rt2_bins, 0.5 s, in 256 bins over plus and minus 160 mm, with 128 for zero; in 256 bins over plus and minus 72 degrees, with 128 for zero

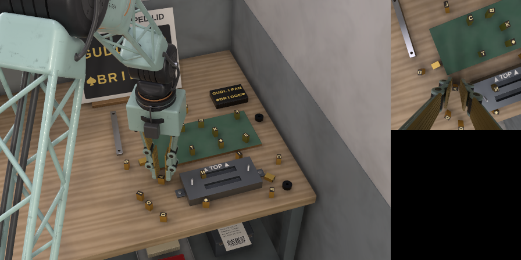R 709 256 38, 0 0 -100, 42 -91 0, 22. Base. Camera 30 -366 1077, 57 43 -70, 59 -81 -1

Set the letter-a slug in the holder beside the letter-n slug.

0 128 128 129 128 128 128 254 128 128 128
